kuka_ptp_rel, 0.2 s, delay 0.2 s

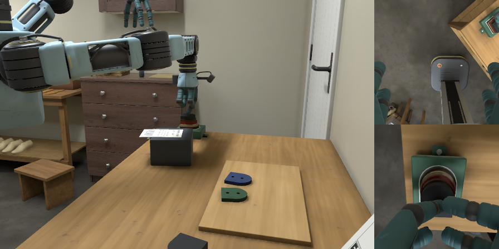R joints 96 14 -94 57 -84 90 0, 585 -82 90, 2 0 -100, -72 -69 -1, 0, tips 1 3 132, 19 13 106, -19 13 105, -19 -12 106. L joints 140 4 -139 36 -29 111 -70, 525 159 386, 0 0 -100, 0 -100 0, 112, tips 19 66 131, 19 -66 131, -19 -66 131, -19 66 131. Torso joints 589. Base. Camera -64 -1004 335, 55 79 -25, 82 -57 0

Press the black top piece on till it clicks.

R: PTP_REL {A1 2.06, A2 0.14, A3 0.91, A4 0.23, A5 0.83, A6 2.17, A7 0.19}
R: SET_thumb({thumb_x 0.0, thumb_y -1.2, thumb_z 0.2})
L: PTP_REL {A1 0.83, A2 0.59, A3 0.07, A4 1.57, A5 0.09, A6 -0.53, A7 0.42}
